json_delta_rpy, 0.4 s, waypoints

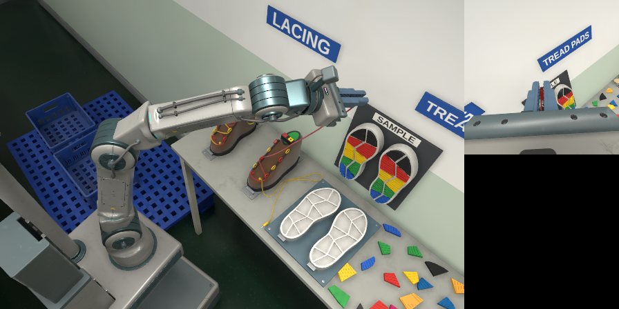R 498 -446 534, 77 -58 -27, -64 -72 -28, 7. Camera -97 -545 1034, 49 36 -79, 59 -80 0

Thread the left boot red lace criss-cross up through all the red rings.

{"arm": {"position": {"x": 4.9, "y": 14.4, "z": -94.5}, "rotation": {"roll": 20.9, "pitch": -3.3, "yaw": -5.0}, "grip": 0.00}}
